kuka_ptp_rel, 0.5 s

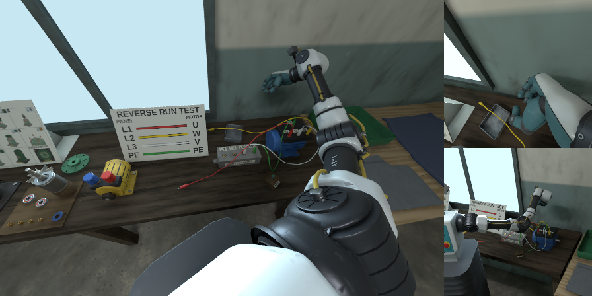R joints 36 64 70 82 -75 25, 518 -575 1063, 21 61 -76, 89 -44 -11, 8, tips 18 30 107, 18 64 108, 6 43 74, -10 40 66, -21 40 59. Torso joints 347. Base. Head -33 49. Camera 75 -48 1442, 52 -35 -78, -54 -84 2

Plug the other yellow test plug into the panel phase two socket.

PTP_REL {A1 0.23, A2 -0.11, A3 -0.46, A4 -0.02, A5 -0.11, A6 -0.35}
GRIP(8.0)
SET_base({forward -17.2, left 37.0, turn_left 13.25})
